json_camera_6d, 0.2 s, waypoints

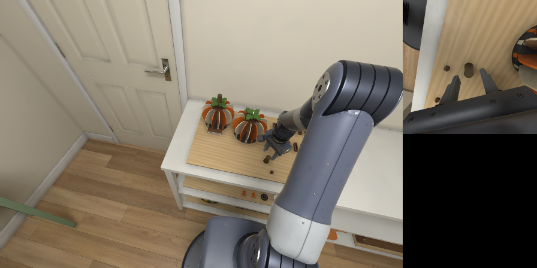R 320 91 798, 0 61 79, -43 -72 55, 44. Base. Camera 1588, 0 -61 -79
{"arm": {"position": [0.320, 0.091, 0.798], "rotation": [-0.903, 0.340, -0.263, -0.430, -0.717, 0.549], "gripper": 0.044}, "base": [0.000, 0.000, 0.000]}

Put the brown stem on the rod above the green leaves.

{"arm": {"position": [0.321, 0.094, 0.801], "rotation": [-0.903, 0.340, -0.263, -0.430, -0.717, 0.549], "gripper": 0.044}, "base": [0.000, 0.000, 0.000]}
